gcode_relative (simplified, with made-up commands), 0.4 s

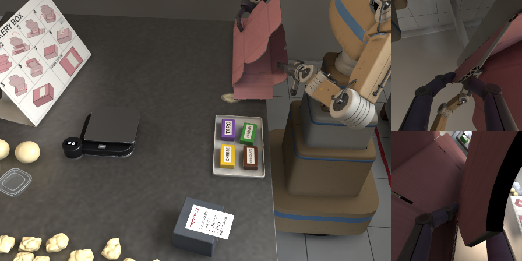R 412 -169 55, 21 87 -44, 76 14 63, 0, tips 0 -2 144, 0 11 144. L 260 35 49, 25 -85 -46, 96 15 24, 0, tips 0 7 145, 0 -8 147. Base. Camera 538 1418 1114, 3 -69 -72, -100 -5 2

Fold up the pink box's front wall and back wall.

T1 G91 G1 X13.3 Y-0.1 Z4.1 A4.0 B20.1 C-7.2 S0.0
T1 M100 (thumb) 0.0 -1.0 0.4
T1 M100 (index) 0.0 2.9 2.0
T2 G91 G1 X12.5 Y0.4 Z5.5 A-2.8 B16.3 C6.3 S0.0
T2 M100 (index) 0.0 1.2 -0.8
